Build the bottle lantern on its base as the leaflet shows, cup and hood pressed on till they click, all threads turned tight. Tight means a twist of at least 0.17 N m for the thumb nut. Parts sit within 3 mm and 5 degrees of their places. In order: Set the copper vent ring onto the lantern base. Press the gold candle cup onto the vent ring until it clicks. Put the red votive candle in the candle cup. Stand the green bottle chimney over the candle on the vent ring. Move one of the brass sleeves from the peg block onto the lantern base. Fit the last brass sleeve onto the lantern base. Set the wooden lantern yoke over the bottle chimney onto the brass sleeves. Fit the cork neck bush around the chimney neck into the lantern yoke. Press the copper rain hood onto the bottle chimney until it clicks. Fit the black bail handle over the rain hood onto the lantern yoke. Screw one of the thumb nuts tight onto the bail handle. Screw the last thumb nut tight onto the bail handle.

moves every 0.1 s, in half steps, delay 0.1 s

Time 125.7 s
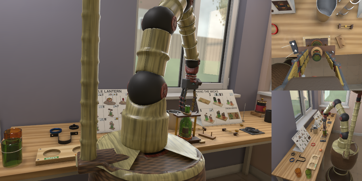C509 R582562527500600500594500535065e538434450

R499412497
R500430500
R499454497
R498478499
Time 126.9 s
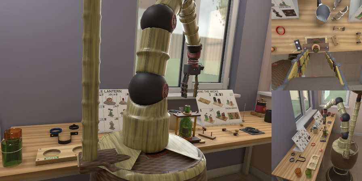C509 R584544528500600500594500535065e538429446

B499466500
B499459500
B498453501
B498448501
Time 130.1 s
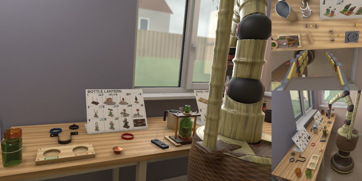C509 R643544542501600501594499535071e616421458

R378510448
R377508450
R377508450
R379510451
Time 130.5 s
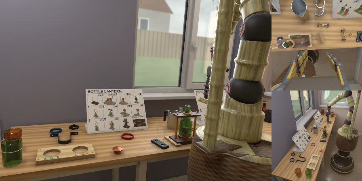C509 R618546532501600501594498535071e609418447

R379510451
R379510451
R379510451500500504500
R380510449
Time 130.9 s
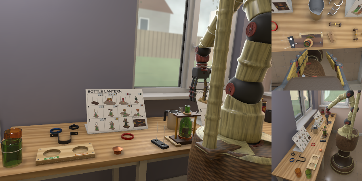C509 R593549522502600501594498535071e605418439

R379510451
R379512451
R379512451
R380510452
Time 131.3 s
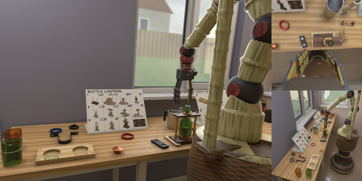C509 R568552512502600501594498535071e602418437

R380510452
R379510451
R379510451
R379510451497500505500
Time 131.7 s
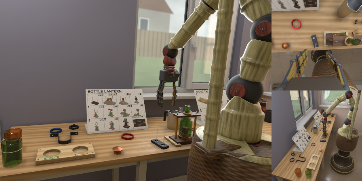C509 R543555502502600501594498535071e596419440

R379510451
R379510451
R379512451
R380514452
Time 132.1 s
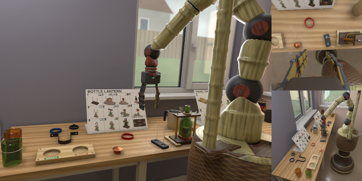C509 R518557492502600501594498535071e584421444

R382524453
R388536454
R400560458
R415582464
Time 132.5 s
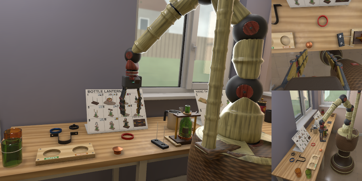C509 R494564482502600501594498535071e568427447

R438602475
R460608482
R483602490
R493586496
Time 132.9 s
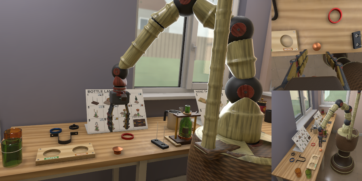C509 R482585477502600500594498535071e550438450

R500560500
R502536501
R503514499
R503504499
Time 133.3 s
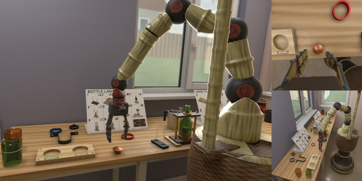C509 R481597477500600500594500535071e542446453

R501498498
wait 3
R504496500
R506496501
R506496501
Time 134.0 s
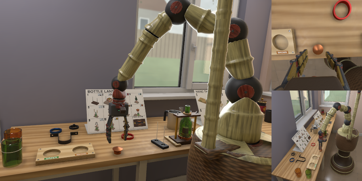C509 R481597477500600500594500535071e542446453

hold
hold
R503500499
R506514501
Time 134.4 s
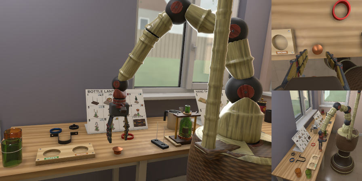C509 R482597478500600500594500535071e542446453

R509532505
R509548505
R505554503
R504546500
